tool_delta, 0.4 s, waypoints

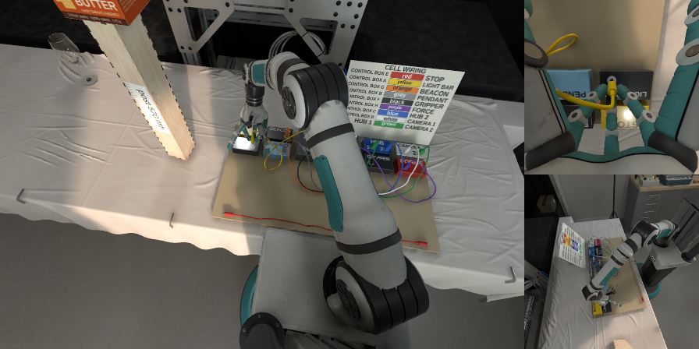R -35 765 568, -6 94 -33, -46 27 84, 83, tips 0 -118 127, 112 -37 129, 9 9 148, -10 13 147, -10 -6 148. Base. Camera 869, 0 88 47, 100 0 0

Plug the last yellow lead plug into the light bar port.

R499500506487492501485t500500500i500500500m490490493r500500500l511507493 B500500500
